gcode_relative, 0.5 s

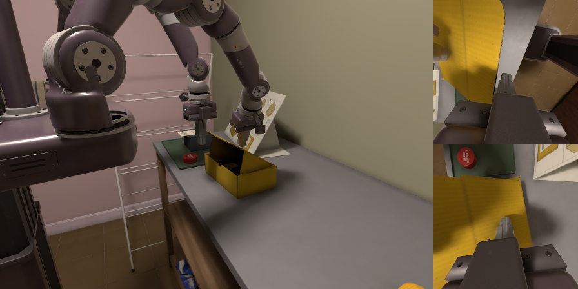R 514 -5 993, 9 42 -90, 100 -7 6, 0. L 376 26 1017, -1 0 -100, -100 3 1, 0. Base. Camera 25 -677 1272, 47 82 -33, 86 -51 -3

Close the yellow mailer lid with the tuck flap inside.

T1 G91 G1 X0.0 Y0.0 Z0.0 A0.0 B0.0 C0.0 S3.1
T2 G91 G1 X3.6 Y0.6 Z18.4 A0.0 B0.0 C-0.5 S0.0
